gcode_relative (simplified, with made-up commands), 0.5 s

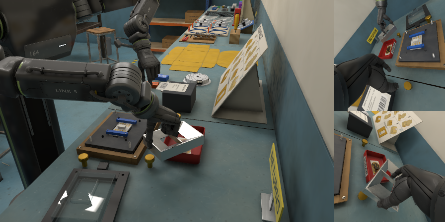R 653 -124 96, 1 0 -100, 48 88 0, 43, tips 13 1 105, 13 74 105, 6 38 53, -8 35 47, -18 35 43. L 438 132 118, 0 0 -100, -86 51 0, 22, tips 13 -16 105, 13 -63 105, 5 -37 62, -8 -34 56, -18 -33 50. Base. Camera 929 -600 473, -43 77 -47, 87 49 -1

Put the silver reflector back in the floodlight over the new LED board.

T1 G91 G1 X-51.7 Y11.1 Z0.0 A-0.2 B-0.2 C20.1 S27.7
T2 G91 G1 X0.0 Y0.0 Z0.0 A0.0 B0.0 C0.0 S21.6
